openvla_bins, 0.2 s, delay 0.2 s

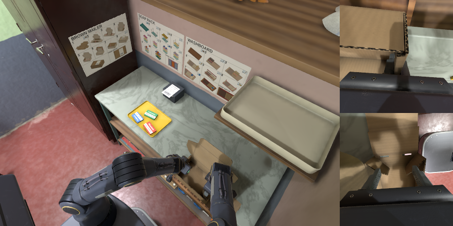R 208 376 935, 1 60 80, -69 58 -43, 76. L 92 290 1065, 36 21 91, -73 -55 42, 10. Base. Camera 1845, 0 -60 -80

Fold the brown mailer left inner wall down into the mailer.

128 128 128 128 128 128 178 128 129 130 132 130 128 45 128 128 128
